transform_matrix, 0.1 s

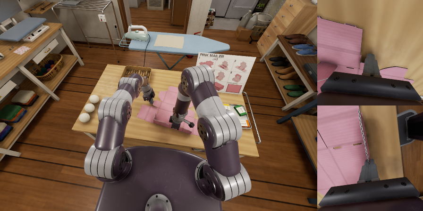R 361 -55 55, 3 2 -100, -99 17 -3, 2. L 562 140 21, -3 -22 -98, 99 -13 0, 0. Base. Camera 11 11 849, 53 7 -84, 13 -99 0
right matrix: -0.169 -0.985 0.034 0.361 -0.985 0.170 0.017 -0.055 -0.022 -0.030 -0.999 0.055; gripper: 0.002
left matrix: 0.127 0.991 -0.032 0.562 0.968 -0.131 -0.216 0.140 -0.218 -0.004 -0.976 0.021; gripper: 0.000
base: 0.000 0.000 0.000

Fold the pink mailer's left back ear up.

right matrix: -0.136 -0.990 0.039 0.360 -0.990 0.137 0.030 -0.055 -0.035 -0.035 -0.999 0.049; gripper: 0.000
left matrix: 0.125 0.991 -0.037 0.562 0.958 -0.130 -0.255 0.138 -0.257 -0.004 -0.966 0.025
